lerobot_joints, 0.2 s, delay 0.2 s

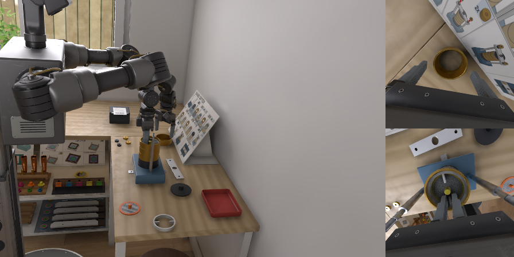R joints 102 -18 -116 81 -62 15 16, 457 99 921, 0 0 -100, -9 -100 0, 12. L joints 89 29 -126 57 -57 18 -26, 626 391 827, 0 0 -100, 51 -86 0, 105. Torso joints 756. Base. Camera 162 -1164 1556, 35 85 -39, 94 -32 13
{"right_j1.pos": 101.8, "right_j2.pos": -17.9, "right_j3.pos": -115.9, "right_j4.pos": 81.4, "right_j5.pos": -62.2, "right_j6.pos": 15.3, "right_j7.pos": 15.5, "right_grip.pos": 11, "left_j1.pos": 89.2, "left_j2.pos": 29.3, "left_j3.pos": -126.3, "left_j4.pos": 57.5, "left_j5.pos": -57.5, "left_j6.pos": 18.1, "left_j7.pos": -25.7, "left_grip.pos": 95, "t1.pos": 756.0, "forward.pos": 0.0, "left.pos": 0.0, "turn_left.pos": 0.0}

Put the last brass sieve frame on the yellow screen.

{"right_j1.pos": 102.1, "right_j2.pos": -17.9, "right_j3.pos": -115.7, "right_j4.pos": 81.6, "right_j5.pos": -62.3, "right_j6.pos": 15.5, "right_j7.pos": 15.7, "right_grip.pos": 12, "left_j1.pos": 84.1, "left_j2.pos": 27.5, "left_j3.pos": -123.7, "left_j4.pos": 51.3, "left_j5.pos": -57.0, "left_j6.pos": 17.4, "left_j7.pos": -28.9, "left_grip.pos": 95, "t1.pos": 753.7, "forward.pos": -0.1, "left.pos": 0.0, "turn_left.pos": 0.0}
